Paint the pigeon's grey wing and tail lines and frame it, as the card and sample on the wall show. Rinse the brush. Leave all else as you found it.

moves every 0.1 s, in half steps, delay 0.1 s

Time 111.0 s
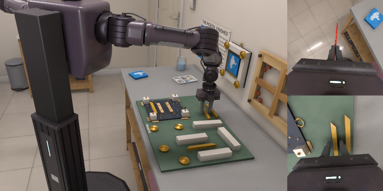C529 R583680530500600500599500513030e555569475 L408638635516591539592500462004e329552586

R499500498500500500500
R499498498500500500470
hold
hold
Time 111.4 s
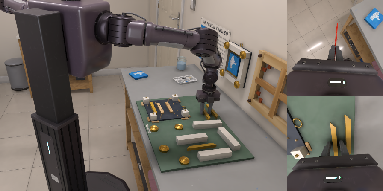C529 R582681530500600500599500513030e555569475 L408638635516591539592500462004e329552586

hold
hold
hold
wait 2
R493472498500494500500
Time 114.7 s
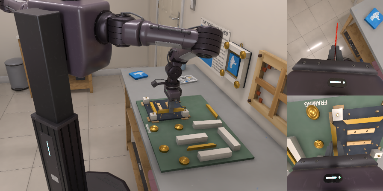C529 R534670516500600500480500598013e553563454 L408638635516591539592500462004e329552586

R494536525e512506553
R496522531
R493508528
R494502522
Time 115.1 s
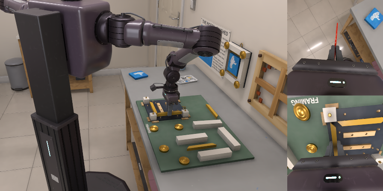C529 R533676522500600500480500598013e555564463 L408638635516591539592500462004e329552586

R495500514
R496500508
R500502503
R500506500
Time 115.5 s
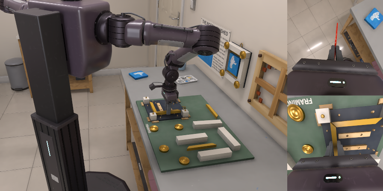C529 R532677525500600500480500598013e555565467 L408638635516591539592500462004e329552586

R499508498
R499510498
R498510497
hold
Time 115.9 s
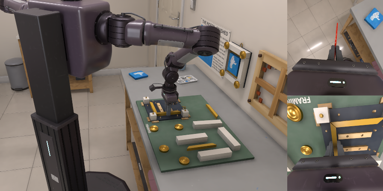C529 R532679525500600500480500598013e555566468 L408638635516591539592500462004e329552586

hold
R500500497499500498511
hold
R500500497500500500500
hold
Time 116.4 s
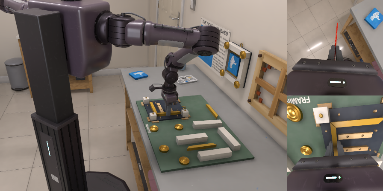C529 R532679525500600500480500598013e555566469 L408638635516591539592500462004e329552586

R499500498
hold
hold
hold
R502474496500500500505
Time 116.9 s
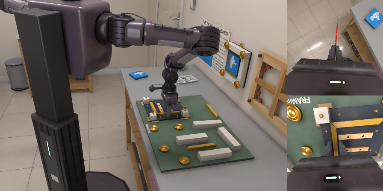C529 R532679525500600500480500598024e555566469 L408638635516591539592500462004e329552586

R508452484
R524462449500502500500
R538484414
R546496398500504500500
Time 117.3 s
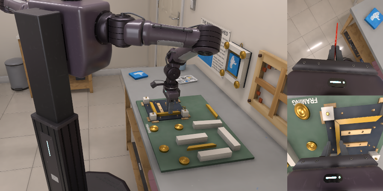C529 R536672517500600500480500598029e552563453 L408638635516591539592500462004e329553586

R549498396
R551500397500502500500
R547500400500504500500
R547498400
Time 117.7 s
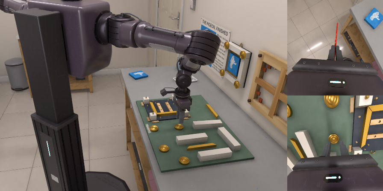C529 R546672497500600500482500598029e544562435 L408638634516591539592500462004e329552586

R547498400500504500500e439496436
R547500400e443498440
R545500406500502497500
R535500426499502498500
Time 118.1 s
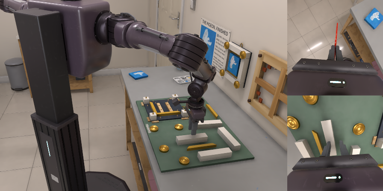C529 R557672475499600500485500599029e530561419 L408638635516591539592500462004e330552586

R523498450
R512498476
hold
hold
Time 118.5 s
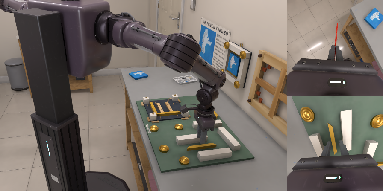C529 R562672463500600500486500599029e525559415 L408638635516591539592500462004e330551586

hold
hold
R501518492500494500500
R503536488500488500500
R504540492e516508515
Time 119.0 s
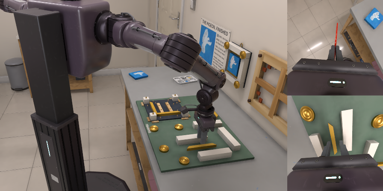C529 R563675462500600500483500599029e527559417 L408638635516591539592500462004e330552586

R500534497502496499500
R500520500
hold
hold
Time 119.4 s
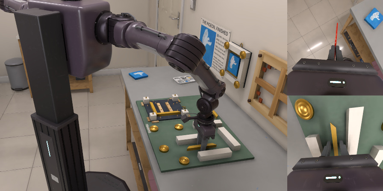C529 R563681462500600500480500598029e529561419 L408638635516591539592500462004e330552586

R497498500500500500471
hold
hold
R499498498
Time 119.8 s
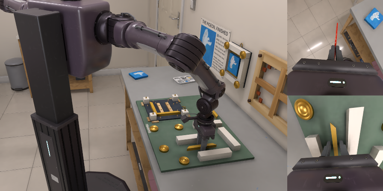C529 R563681462500600500480500598026e529561419 L408638635516591539592500462004e330552586

hold
hold
hold
hold
R498470501
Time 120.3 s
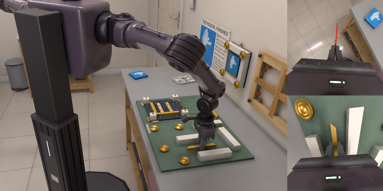C529 R563681462500600500480500598013e529561419 L408638635516591539592500462004e330552586

R497446512500494500500
R492450549500474500500
R487466587500452500500
R487480610500440500500
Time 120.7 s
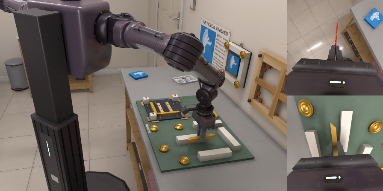C529 R562672469500600501466499594013e528559417 L408638634516591539592500462004e330552586

R486486618500436500500
R485488616500436500500
R483488615500438500500
R483488615500438500500
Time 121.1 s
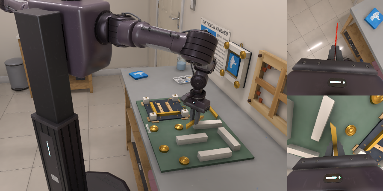C529 R559669498500600500422500563013e544561436 L408638635516591539592500462004e330552586

R485490616500436500500
R486494618500436500500e545504611
R485498616500438500500e536496615
R488498614502438499500e525494616
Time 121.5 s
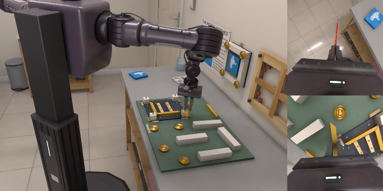C529 R556668525500600500402500518013e554562460 L408638635516591539592500462004e329552586

R486498605502442499500e513500608
R487498582502454499500
R489498556500468500500
R496498528500484500500
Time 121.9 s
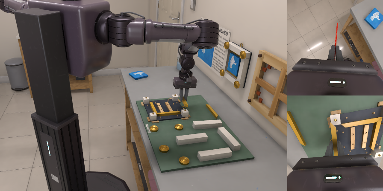C529 R553668544500600500402500482013e556562479 L408638635516591539592500462004e329552586

hold
hold
hold
hold
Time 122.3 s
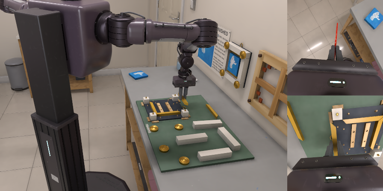C529 R553668545500600500402500480013e556563480 L408638635516591539592500462004e329552586

hold
R499514496
R497530492
R486538491
R475538494
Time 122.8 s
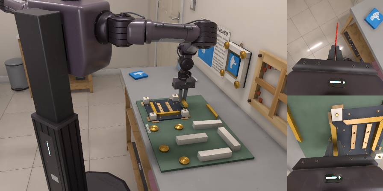C529 R553672544500600500402500480013e556565481 L408638635516591539592500462004e329552586

R470524493
R468508491
R475500494
R484500495501500502500
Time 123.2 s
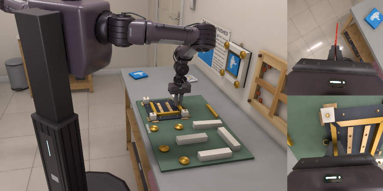C529 R546677543500600500402500480013e555567482 L408638635516591539592500462004e329552586

R489502496
hold
R499506498
R499508498
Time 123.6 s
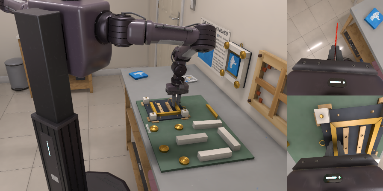C529 R545677543500600500402500480013e555567481 L408638635516591539592500462004e329552586

R500510497
R500508497
R499504498
hold
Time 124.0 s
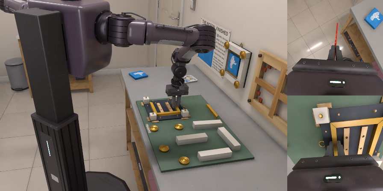C529 R545679543500600500402500480013e555568482 L408638635516591539592500462004e329552586

hold
R500498497
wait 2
R499500498
R499500498500500500511
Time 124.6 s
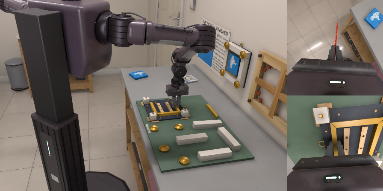C529 R545679543500600500402500480013e555568482 L408638635516591539592500462004e329552586

hold
hold
hold
hold
hold
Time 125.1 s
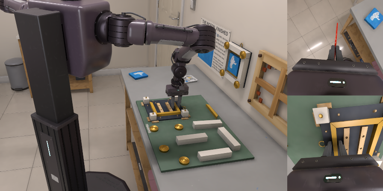C529 R545679543500600500402500480024e555568482 L408638635516591539592500462004e329552586

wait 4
R500498497
hold
hold
R508474497500500500506
R521452494
R560464490
R600488483
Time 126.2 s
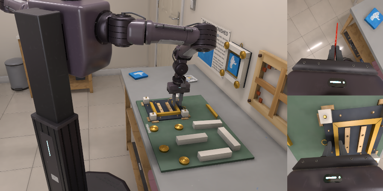C529 R547674542500600500402500480024e556566479 L408638635516591539592500462004e329552586

R620500480500502500500
R623502481
R620502480
R611500482
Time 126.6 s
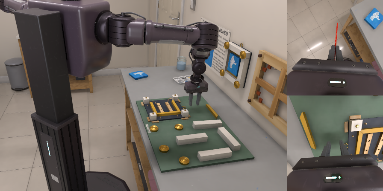C529 R575673538499600500402499481030e556565478 L408638635516591539592500462004e329552586

R586498485
R560498490
R531498494
hold
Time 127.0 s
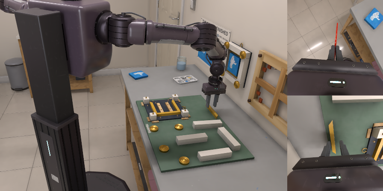C529 R592673536499600500402499481030e556566482 L408638635516591539592500462004e329552586

hold
hold
hold
hold
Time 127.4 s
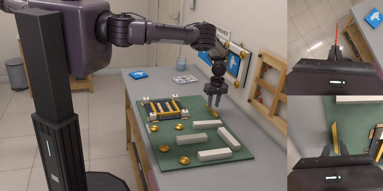C529 R593673536500600500402500481030e555566482 L408638635516591539592500462004e329552586

R497500500
hold
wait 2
R498514497
R498532494
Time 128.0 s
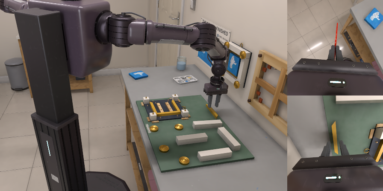C529 R593673536500600500402500481030e555567483 L408638635516591539592500462004e329552586

R498536494
R499530498
R499516498
hold
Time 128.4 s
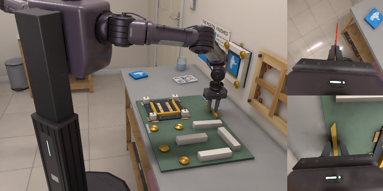C529 R593680535500600500402500481030e555570485 L408638635516591539592500462004e329552586

hold
R499498498499500498470
hold
hold
